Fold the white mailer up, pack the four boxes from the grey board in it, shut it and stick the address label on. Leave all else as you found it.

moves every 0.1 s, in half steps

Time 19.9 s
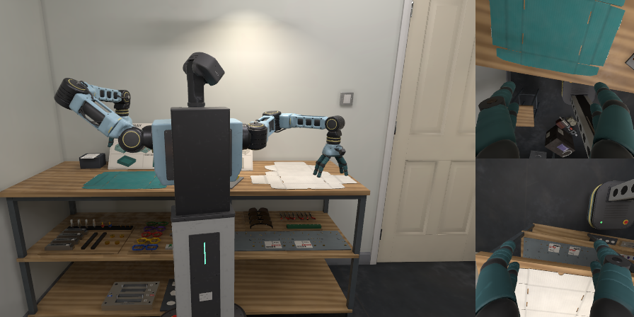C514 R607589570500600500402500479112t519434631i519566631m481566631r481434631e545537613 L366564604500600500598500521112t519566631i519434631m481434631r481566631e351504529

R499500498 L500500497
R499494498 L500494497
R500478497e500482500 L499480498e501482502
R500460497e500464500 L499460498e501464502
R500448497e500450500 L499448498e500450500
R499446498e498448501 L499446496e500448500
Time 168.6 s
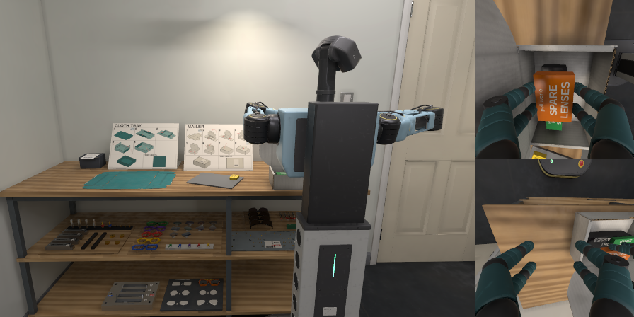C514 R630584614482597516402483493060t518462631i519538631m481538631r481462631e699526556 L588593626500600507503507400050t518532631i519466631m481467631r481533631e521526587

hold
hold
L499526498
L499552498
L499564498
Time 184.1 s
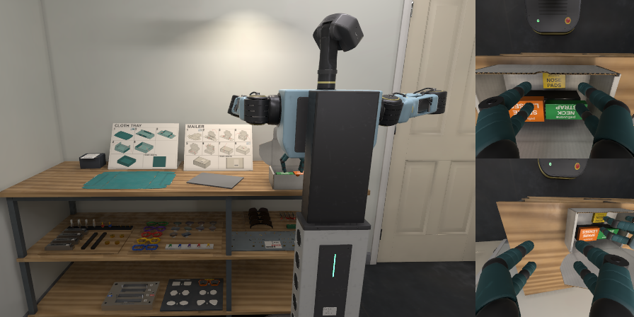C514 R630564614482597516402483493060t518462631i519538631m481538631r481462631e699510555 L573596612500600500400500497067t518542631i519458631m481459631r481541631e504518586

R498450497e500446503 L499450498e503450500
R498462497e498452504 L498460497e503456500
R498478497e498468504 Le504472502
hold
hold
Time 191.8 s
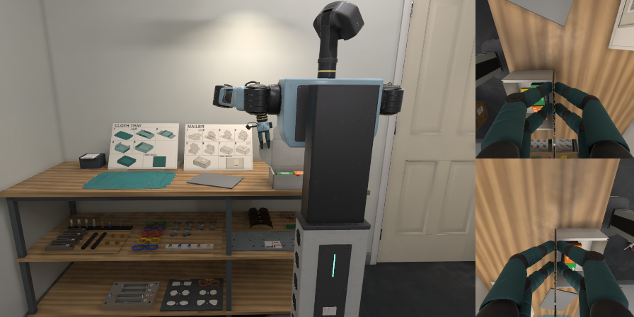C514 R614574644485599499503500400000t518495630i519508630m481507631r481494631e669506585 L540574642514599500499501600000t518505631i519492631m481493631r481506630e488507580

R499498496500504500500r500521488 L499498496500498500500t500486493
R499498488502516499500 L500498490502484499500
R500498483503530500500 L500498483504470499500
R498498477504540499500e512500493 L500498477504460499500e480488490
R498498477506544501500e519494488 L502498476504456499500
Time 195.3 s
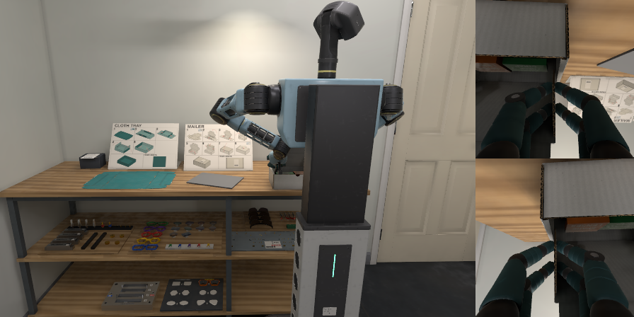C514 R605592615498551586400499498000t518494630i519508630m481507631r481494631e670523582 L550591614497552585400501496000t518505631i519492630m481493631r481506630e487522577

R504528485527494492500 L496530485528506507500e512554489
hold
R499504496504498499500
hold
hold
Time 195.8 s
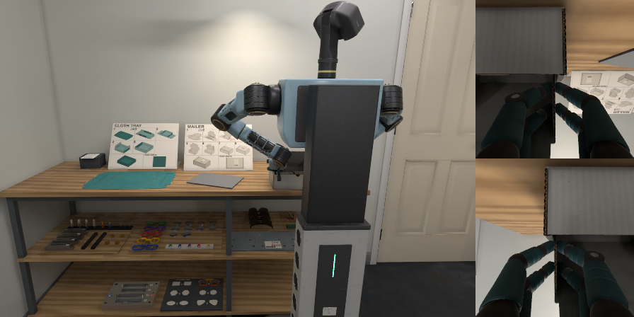C514 R605594614497543590400501496000t518494630i519508630m481507631r481494631e669530581 L550594612498544590400499498000t518505631i519492630m481493631r481506630e488529576

hold
Lt500489495i500516492m500516491r500486493
L500500497t500496499i500506498m500506498r500495498e494510492
Lt500501500i500499500m500499500r500501500e489514488
L500498497t500503500i500497500m500497500r500503500
L500496493t500505500i500495500m500495500r500505500
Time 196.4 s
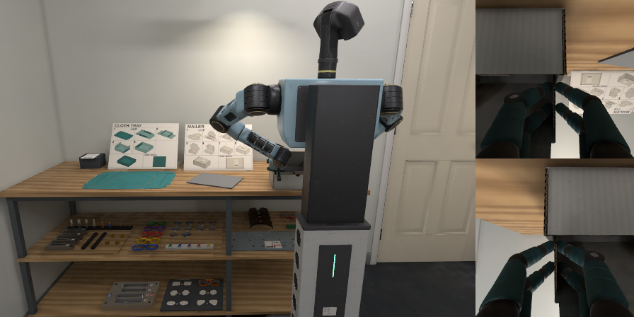C514 R605594614497543590400501496000t518494630i519508630m481507631r481494631e669529581 L550594612498544590400499498002t518508631i519490631m481491631r481509631e487531574

L499490486t500508500i500493500m500493500r500507500
L500472457t500507499i500496500m500495500r500506500e484512485
L499458436t500504499r500503500e478520477
L500462443t500501500e483518480
L493480468503498500500e488512487
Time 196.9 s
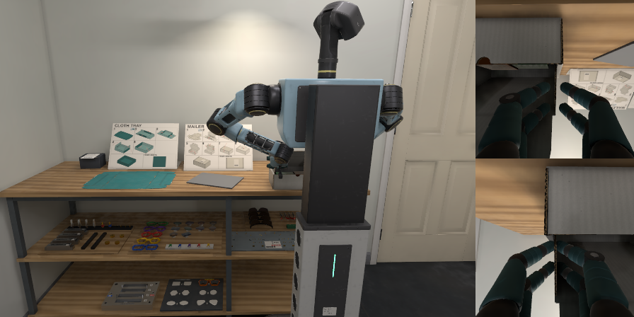C514 R605594614497543590400501496000t518494630i519508630m481507631r481494631e669529581 L550588603498545589400499498014t518515631i519485631m481485631r481515631e484533571

L461500492503488498500t500499500e469516468
L424514499502476493500e450514453
L398522501503468490500e443506448
L395522503503466490500e451496454
L427516502502476493500
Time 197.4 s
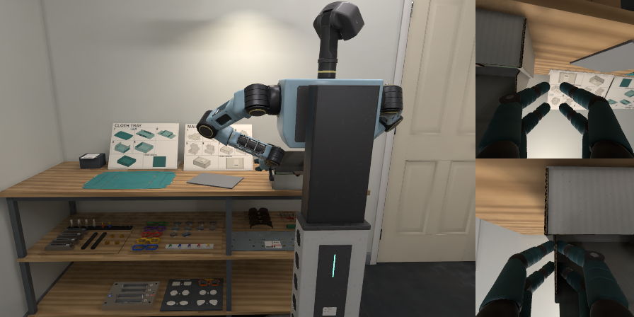C514 R605594614497544590400501496000t518494630i519508630m481507631r481494631e669529581 L532591603483544588402505479013t518515631i519485631m481485631r481515631e474535562

hold
hold
Rt500513494m500478488 L499500498501498502500
hold
hold
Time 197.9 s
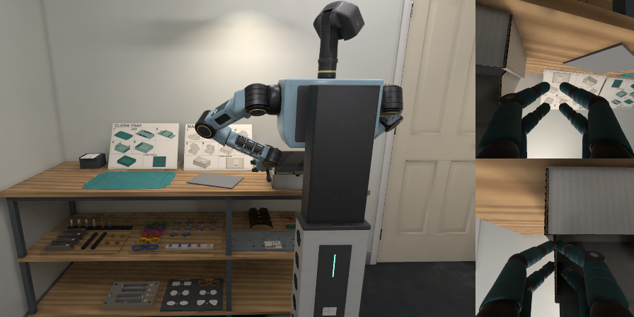C514 R605594614497544590400501496000t518494630i519507630m481507631r481494631e669529581 L530592603480543588403505476013t518514631i519485631m481485631r481515631e472534560

L494494519487500490500t500507500i500493500m500493500r500506500
L489490538474502479500t500519500i500482500m500482500r500518500
L483484550467504472500t500530500i500470500m500471500r500530500
L482484553466504471500t500536500i500463500m500463500r500537500
L482484553466504471500t500535500i500463500m500462500r500538500
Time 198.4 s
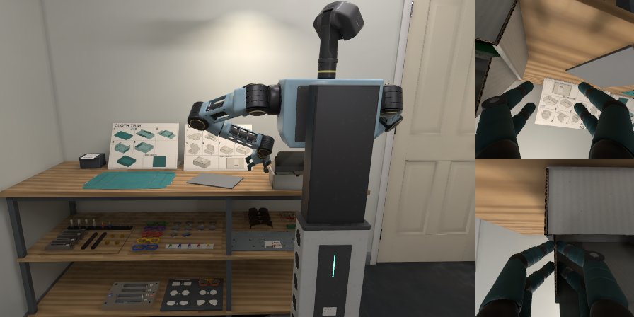C514 R605594614497544590400501496000t518494630i519507630m481507631r481494631e669529581 L527590611489560579404515475066t518542632i519460632m481461632r481539632e465525556

L482484553466504471500m500473499
L481484554464504469500i500485499r500515499
L481484554464502469500
L486484551466500471500
L489484546466496471500e503468510
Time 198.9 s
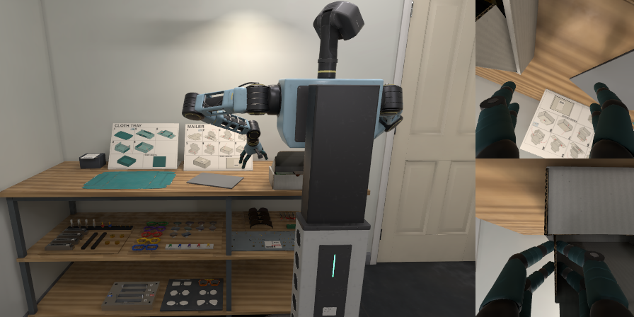C514 R605594614497544590400501496000t518494630i519507630m481507631r481494631e669529581 L523588624508581558410531470112t518566631i519434631m481434631r481566631e460516551

L496488538466492471500e509474518
L500490533467488472500e511482522
L502494526467486472500e511486522
L504494522467484472500
L507494520468480474500
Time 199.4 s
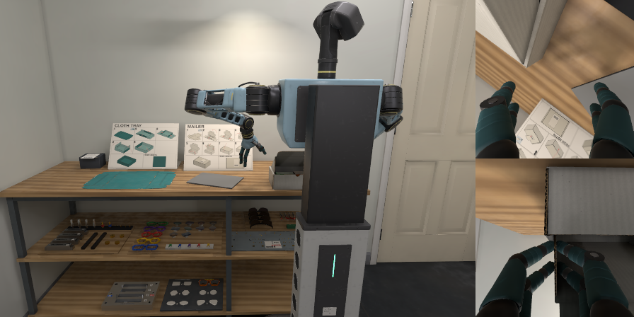C514 R605594614497544590400501496000t518494630i519507630m481507631r481494631e669530581 L523586630522590538422540452112t518566631i519434631m481434631r481566631e462511555

L509496516468480474500
L508498514468478477500
L510498513468478477500
L510498513468478477500
L511498512469478476500
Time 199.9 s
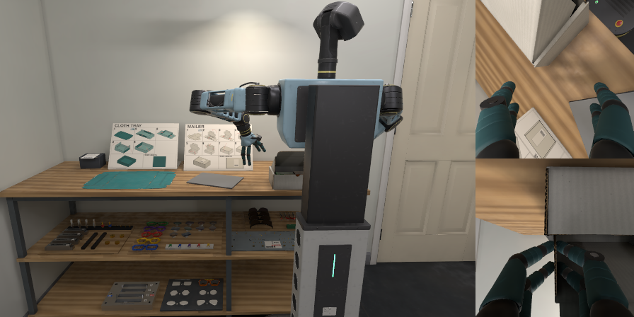C514 R605594614497544590400501496000t518494630i519507630m481507631r481494631e669530581 L525586634535592520440538430112t518566631i519434631m481434631r481566631e466512561

L510500510470478477500
L510502507469476478500
L512500506469476478500
L512500506469476478500
L513500508470476480500
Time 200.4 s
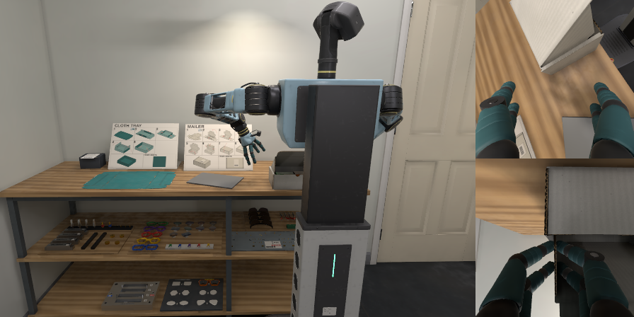C514 R605594614497544590400501496000t518494630i519507630m481507631r481494631e669530581 L528586635549587506461528412112t518566631i519434631m481434631r481566631e470516565

L512502506470476480500
L512500506469474478500
L512502506469474478500
L512500506470474480500
L514502505470476480500
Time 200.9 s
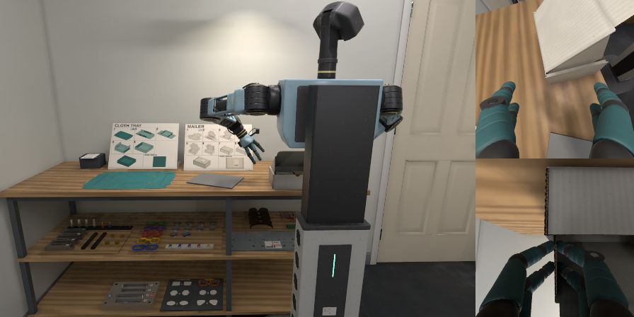C514 R605594614497544590400501496000t518494630i519507630m481507631r481494631e669530581 L531586637562578496482510402112t518566631i519434631m481434631r481566631e474520569

L514500505470476480500
L515502504469476478500e525516514
L515502504469474478500
L515502504469474478500
L515502504470474480500
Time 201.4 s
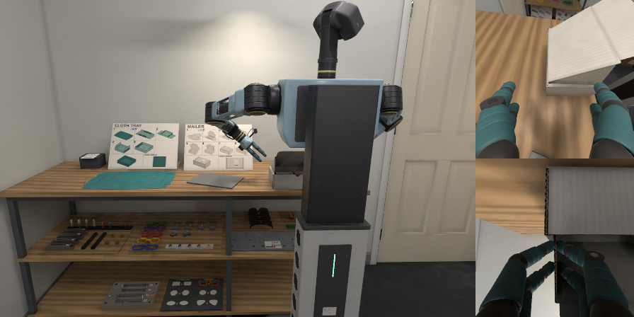C514 R605594614497544590400501496000t518494630i519507630m481507631r481494631e669529581 L534587638575566492500489401112t518566631i519434631m481434631r481566631e479524571

L515502504470476480500
L518502504470476480500e524536502
L518502504469476478500e525542496
L520502503469474478500e522542496
L521504502469474478500e521538494
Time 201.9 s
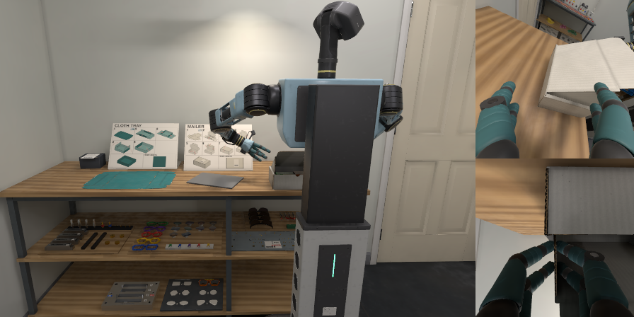C514 R605594614497544590400501496000t518494630i519507630m481507631r481494631e669529581 L539587640587549494516461409112t518566631i519434631m481434631r481566631e484532572

L526504501470476480500e521536494
L528502501468476481500e521536494
L537502502467476480500e522536493
L547502502469478478500e525536494
L576502501475486484500e537530502
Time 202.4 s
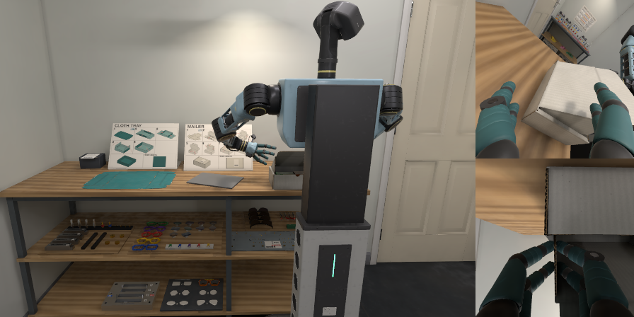C514 R605594614497544590400501496000t518494630i519507630m481507631r481494631e669529581 L547587641594534500522437425112t518566631i519434631m481434631r481566631e488540570

L604502499482496489500e554520512
L625502497491504494500
L626502495498508497500
L594510489
L556520481
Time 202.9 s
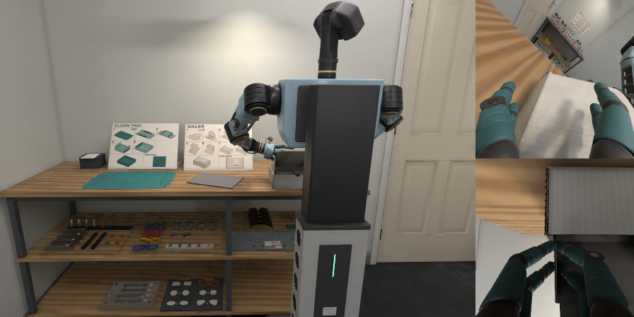C514 R605594614497544590400501496000t518494630i519507630m481507631r481494631e669529581 L570588641595530495517432429112t518566631i519434631m481434631r481566631e501543574

L526526475
L516526475
L510518483
hold
hold
L500500497
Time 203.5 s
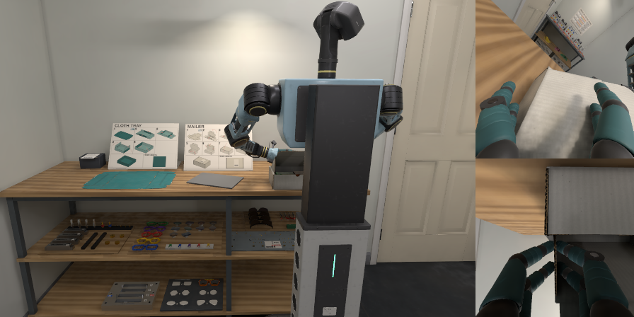C514 R605594614497544590400501496000t518494630i519507630m481507631r481494631e669529581 L575593637595530495518433428112t518566631i519434631m481434631r481566631e502546572

hold
Rt500510495i500486493m500483491r500516491
Rt500503499i500495498m500494498r500506498
R498498497t500499500i500501500m500501500r500499500e507508492
R498498497500498500500t500497500i500503500m500503500r500497500e512510489 L500500497500500500500
R496498495t500495500i500505500m500505500r500495500e513512488 Lm500500501
R498496491t500494500i500506500m500506500r500494500
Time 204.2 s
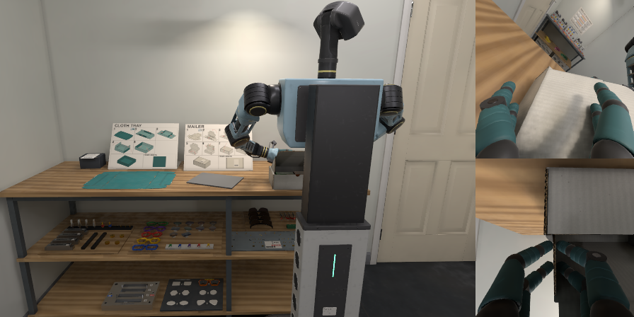C514 R605594614496544590400501495003t518490631i519510630m481510631r481491631e671531579 L575593638595530495518433428112t518566631i519434631m481434631r481566631e502546572

R500490483t500494500i500503501m500504500r500494500 L499498496
R502472459t500497500r500497500e520514480
R502456436i500500501e527522470 Lm500501500
R502460443e526522471 L500498497500500500500
R506478465503500498500e521520474
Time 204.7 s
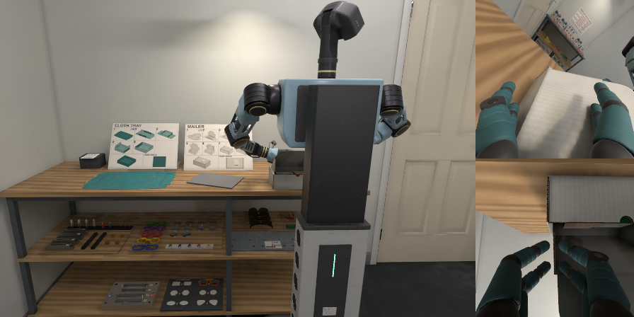C514 R605588604496544590400501495012t518485631i519514631m481514631r481486631e675534575 L575593637595530495518432428112t518566631i519434631m481434631r481566631e502546572

R534506482512498489500e532524459 L500498497
R563524490519492478500e554518439
R580524513513482480500e578478434
R578512541499474488500e592440429 Lr500499500
R562496563484468499500e589416429
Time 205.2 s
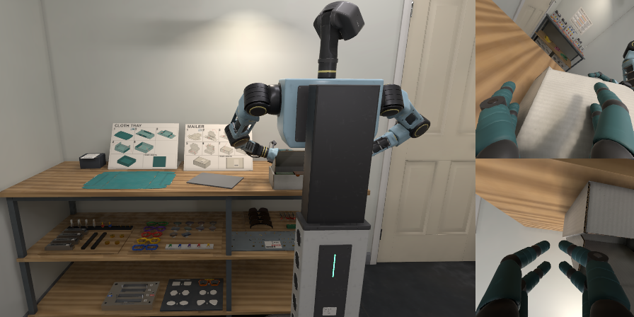C514 R617591607492539592402512486012t518486631i519514631m481514631r481486631e688533563 L575593637595530495518432428112t518566631i519434631m481434631r481566631e502546572

R544488572476466505500
R532480573472466509500i500501500
R527476570468468507500
R519468556467470500500
R512462539468472491500
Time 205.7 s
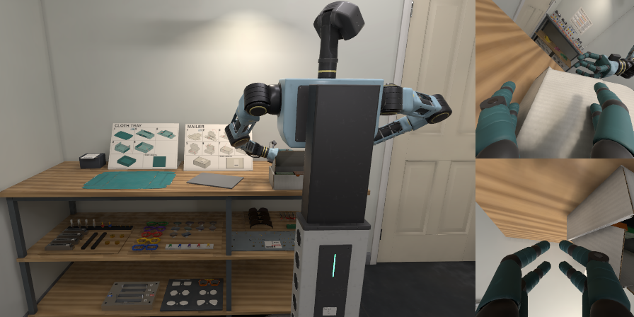C514 R625588623469559575409504458012t518486631i519514632m481514631r481486631e700516552 L575593637595530495518432428112t518566631i519434631m481434631r481566631e502546572

R502456519471474484500
R496456505473476478500e499460508
R491456494474476472500e495468516
R488458487473476468500
R485460484473478468500
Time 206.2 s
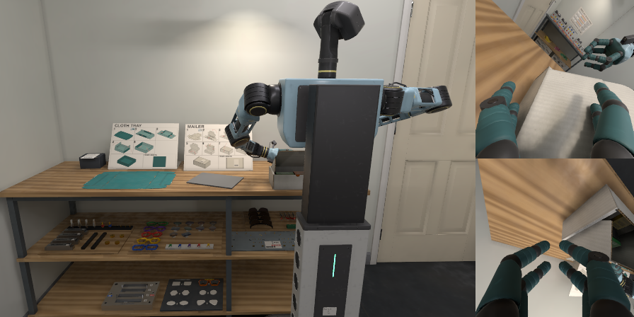C514 R625578623470578555420511441013t518486631i519514632m481514631r481486631e700507553 L575593637595530495518432428112t518566631i519434631m481434631r481566631e502546572

R484460482475478466500
R486460481474478465500
R487460480475478464500
R488460481475478464500 Lr500500501
R487460482475480464500
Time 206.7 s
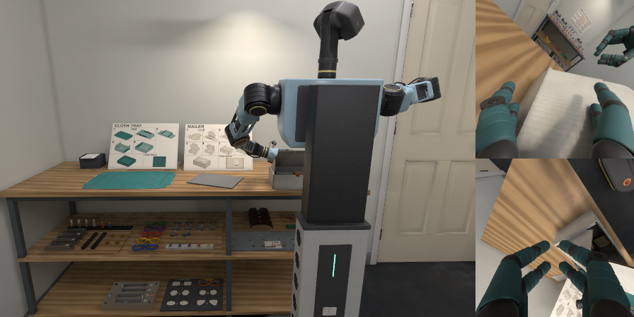C514 R622570619485592536435518426013t518486631i519514632m481514631r481486631e695498562 L575593637595530495518432428112t518566631i519434631m481434631r481566631e502546572

R487460482474480465500
R487460482475480466500
R484462479475478466500 Lr500499500
R479464476475476466500
R464468465476474471500
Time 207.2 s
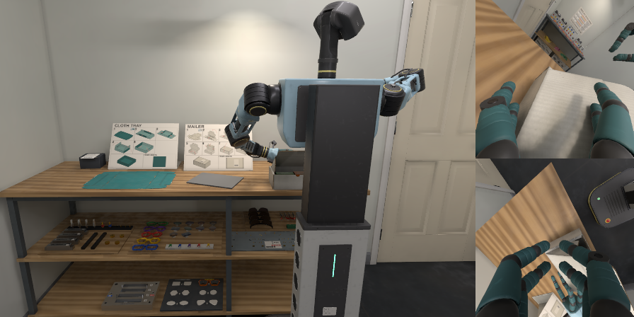C514 R619562615505598517453517413013t518486631i519514632m481514631r481486631e684489572 L575593637595530495518432428112t518566631i519434631m481434631r481566631e502546572

R445474454478472477500 Lr500499500
R423488440480470487500e431478544
R407500429483470498500e431486542
R395506423485470506500e432492539
R393508420484470509500
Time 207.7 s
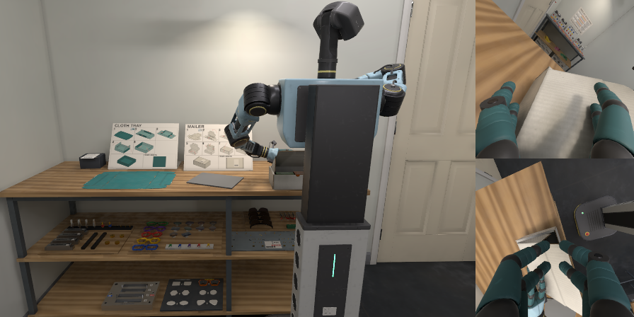C514 R603560602509599506474508404013t518486631i519514632m481514631r481486631e669484581 L575593637595530495518432428112t518566631i519434631m481434631r481566631e502546572

R393508420484470509500
R393510420484470509500
R394510422486470511500
R396514428486472511500e419520528
R411532464487476510500e426530525
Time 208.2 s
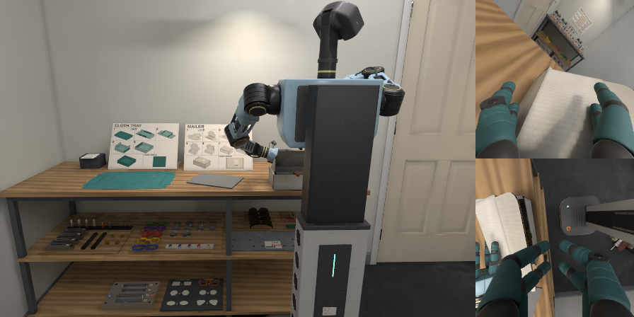C514 R577563583503600495499495400013t518486631i519514632m481514631r481486631e651487588 L575593637595530495518432428112t518566631i519434631m481434631r481566631e502546572

R434552505490482507500e441544522
R461554532495490506500e466544515
R484544535e486532508
R497538522508500504500
R500540507515500504500
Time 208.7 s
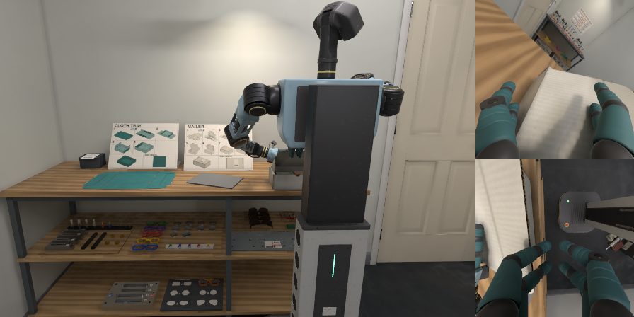C514 R570572588501600492505492400011t518487630i519514632m481514631r481487631e642494591 L574593638595530495518432428112t518566631i519434631m481434631r481566631e502546572

R503544500518500501500
R501546502518500501500r500497501 Lm500501500
R501546504518500501500t500494502r500495501 Lr500501500
R500544503521502502500t500492503r500493502
R501544504521502502500t500491504r500491503 Lm500504502
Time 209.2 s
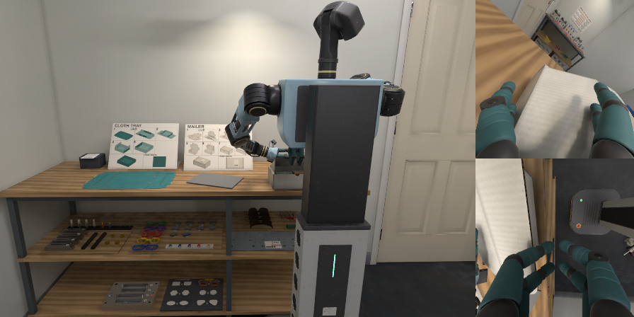C514 R570581587499600509505509401006t518492629i519514632m481514631r481492629e640495591 L574593638595531495517434427112t518566631i519434631m481430629r481566631e503546573

R500542507521500502500t500489504r500489503 Lm500505503
R499540516518500501500t500488504r500488504e476504501 Lm500506503
R500536520518500501500t500489503r500488503e478506501 Lm500507504
R500532527518500501500t500489502r500488503e481510502 Lm500508503r500499500
R501530532521500502500t500489502r500488503e484512502 Lm500508503r500498500
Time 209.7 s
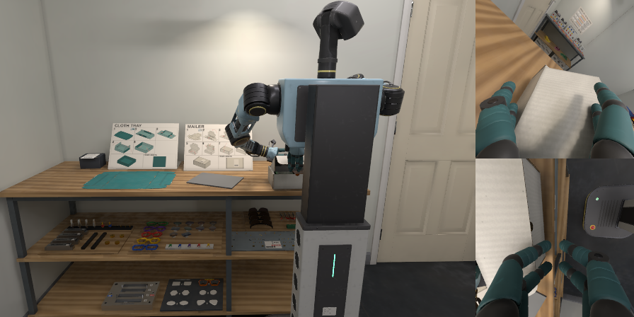C514 R570590590499597524505524403012t519486631i519514632m481514631r481487631e634496592 L574592638595530495517433428112t518566631i519434631m481433631r481568631e503545573

R500524533526500501500r500489503
R502518529530500500500r500491502 Lr500497501
R501514524531500502500
R501514524534500502500
R502512529538500501500t500499500i500498499m500498500r500499500 Lr500496502
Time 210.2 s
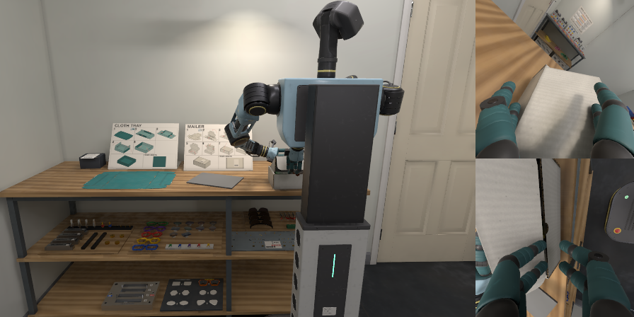C514 R570594597498589545504545411018t519480632i519514632m481514631r481481632e629497591 L574593638595531495518433428112t518566631i519434631m481436632r481568630e502545573

R500510533541500502500t500508497i500491496m500492497r500511496 Lm500502501r500496502
R500508533536500501500t500514495i500484493m500484494r500519493
R500504530528500501500t500515494i500480490m500481490r500522490 Lm500501501r500495502
R500500517517500502500t500509497i500487494m500487494r500515494 Lm500501501
R502500509508500501500t500503500i500496499m500495498r500507498 Lm500501501
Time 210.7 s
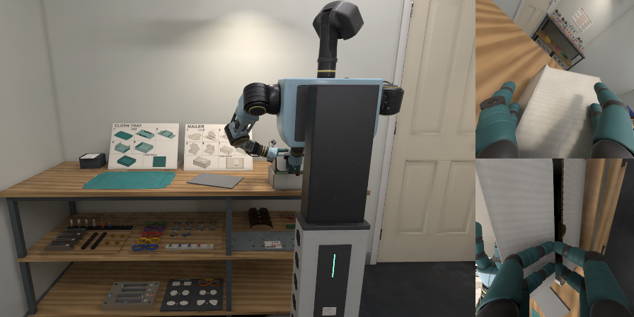C514 R569595604497577564504564423000t519493628i519504627m481505628r481494628e622500590 L574593638595531495518433428112t518566631i519434631m481435632r481566631e502545573

Rt500500501i500499500m500498500r500503500 Lm500501501
Rt500498501i500501500m500501500r500500501 Lr500497501
Rt500497502i500503501m500502501r500498501 Lm500502501
Rt500496501i500503501m500502500r500497501
Rt500496502i500504502m500503501r500496502 L504504492503498500500
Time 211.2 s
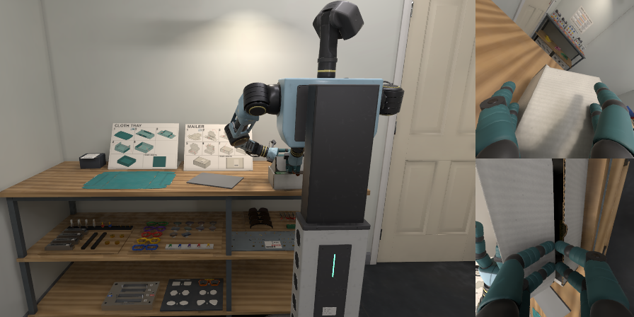C514 R569595604497576564504564424000t519492629i519508629m481509629r481493629e622500590 L574593638595531495518433428112t518566631i519434631m481434632r481566631e502545573

Rt500495502r500495502 L503508490514494502500
Ri500503501m500503501 L502510486525492504500
Rr500495501 L501510482535494506500m500502500r500497501
R503498490i500502500 L501508482533496508500r500496501
R506492468494498499500t500496501 L501508484528498507500e467506482
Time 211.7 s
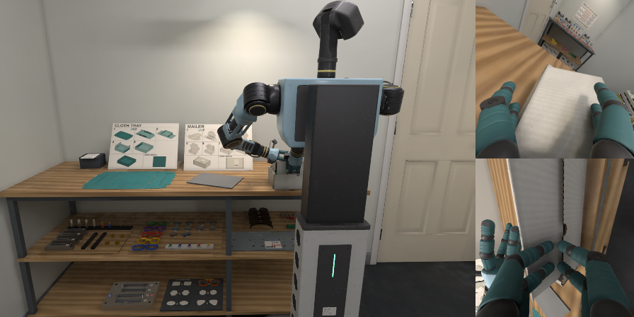C514 R569595603497577564504564424004t519491629i519511630m481511630r481492629e622500590 L574594636594535504523448418112t518566631i519434631m481435632r481567631e495547568

R509488448490498500500m500501500 L503508488522498506500r500496501e478504487
R510488433487498500500t500496501i500502501m500503501r500495502 L503506490520498503500e484504489
R521484442486500501500i500502501r500497501 L503506490518500507500m500499500
R540482470483504500500 L503506490517502512500m500499499r500496502
R537486492486504501500m500501500 Lm500499499
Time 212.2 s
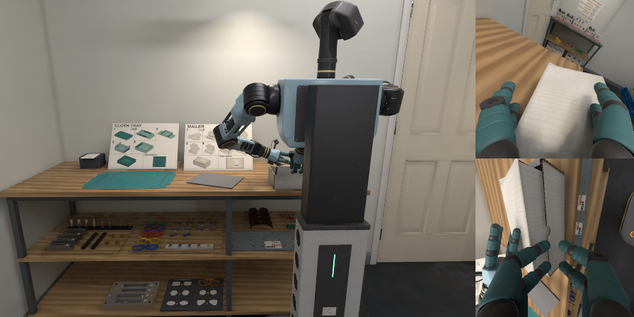C514 R574591593497583556503556417011t519486631i519513631m481514631r481486631e626498591 L574595635591540509525463411112t518566631i519434631m481435631r481565631e490547566

Lm500499499
Lm500499500
hold
L500498497500500500500
Lr500497501
hold
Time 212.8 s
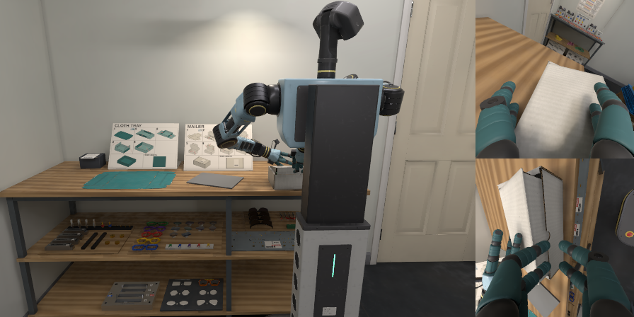C514 R576591593497584554503554416011t519486631i519514631m481514631r481486631e629496591 L574595634591541509526463411112t518566631i519434631m481434631r481565632e490547566

Lr500498501
hold
R503498498 Lr500499501
R516494501496502501500 L503502498506502505500
R533488508490504503500 L505504496511504512500r500499500
R559482516480508503500 L506506495514504519500
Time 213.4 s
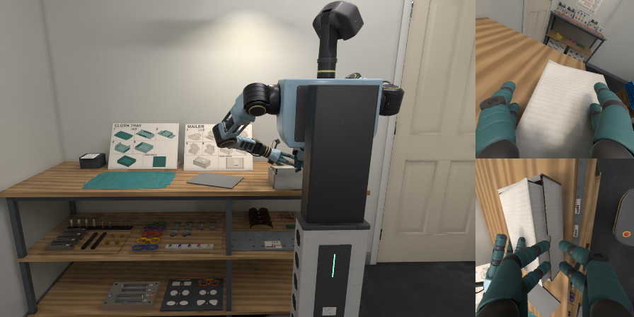C514 R579590594497586550501551414012t519486631i519514631m481514631r481486631e633495591 L574596634589544510526468409112t518566631i519434631m481434631r481566631e489546566

R580476520472510503500 L508506494516506525500
R592470523468512504500 L507506492518506527500
R595468524466514505500 L507506492519506528500
R594468525466514505500e631484455 L506508491520506527500
R587470522468512504500e626510451 L506508491522504523500
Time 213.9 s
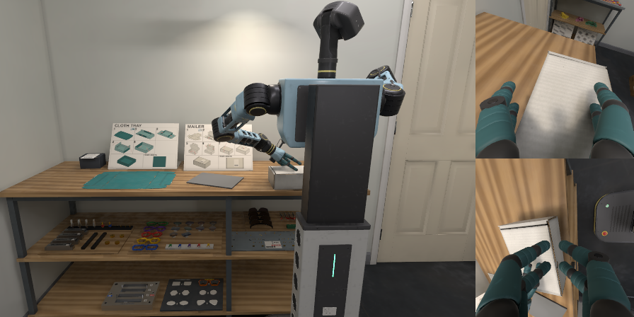C514 R599583599498596528491528404012t519486631i519514631m481514631r481486631e660487586 L575598633578561513527486405112t518566631i519434631m481434631r481565631e487541569

R561480514477508502500e590518463 L504504492516502515500
R530490507
L499504496r500499500
Lr500501500
hold
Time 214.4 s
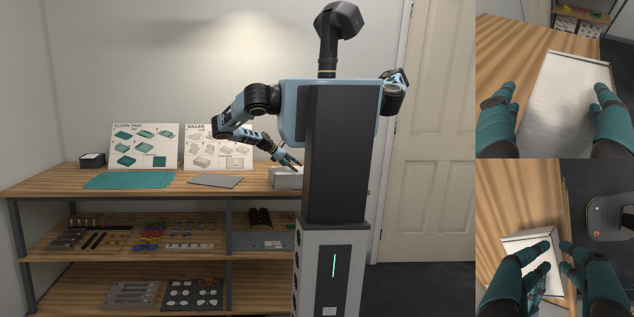C514 R605582601498598521489520403012t519486631i519514631m481514631r481486631e671489581 L576598633576563516527491404112t518566631i519434631m481434631r481565631e486539570

L499502498t500494500i500506500m500506500r500494500
L500486503t500488500i500512500m500512500r500488500
L497466510m500512500
L481436512505498504500t500489499i500510499m500511499r500488500
L460420507509498508500t500489500i500510500m500511500r500489500e457444500
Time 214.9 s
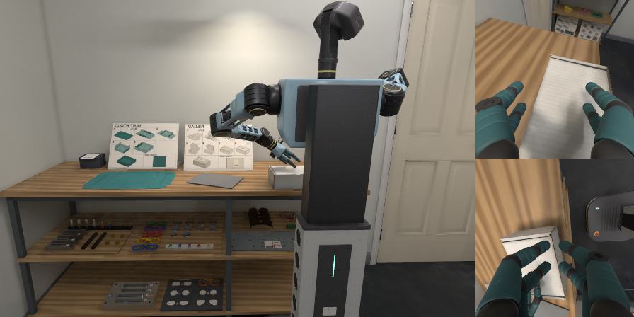C514 R605582601498598521489520403012t519486631i519514631m481514631r481486631e671489581 L574591635574564517528493404089t518552631i519447631m481448631r481553631e484536570

L426434505516496515500t500489500i500511500m500512500r500489500
L398462507524494522500t500488500i500512500m500512500r500488500
L381486511526492525500t500489500i500511500m500512500r500489500
L375496513528492527500t500489500i500511500m500512500r500489500
L375502513526490528500t500488500i500511500m500512500r500488500
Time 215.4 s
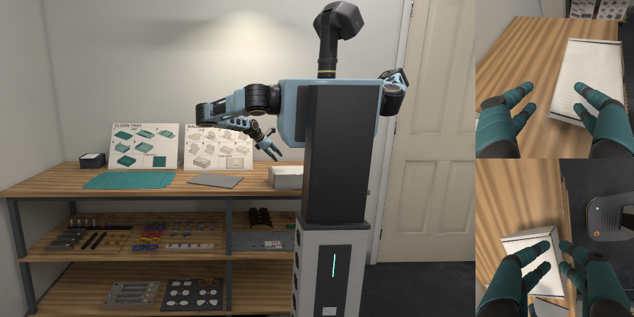C514 R605582601498598521489520403012t519486631i519514631m481514631r481486631e671489581 L550584637561572534532516407056t518535631i519462631m481464631r481537631e470525563

L375502513526490528500t500488500i500512500m500512500r500488500
L375502513528492527500t500495500i500512500m500511500r500488500e457472452
L375502513528492527500t500495500i500505500m500505500r500494500
L374502512529490528500t500497500i500506500m500505500r500494500
L377502512527490530500t500496499i500504499m500504499r500496499
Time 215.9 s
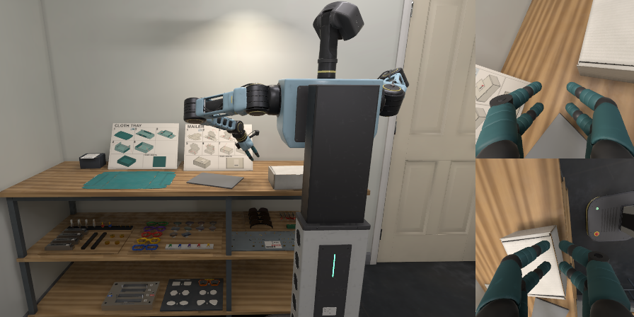C514 R605582601498598521489520403012t519486631i519514631m481514631r481486631e671489581 L521585641542574553532543416034t518524631i519474632m481475631r481525631e460520551

L377502512527490530500t500492498i500513497m500512497r500488497
L377502512526490528500t500499500i500502500m500501500r500499500
L375502513528490527500
L375502513529490528500
L375502513529490528500
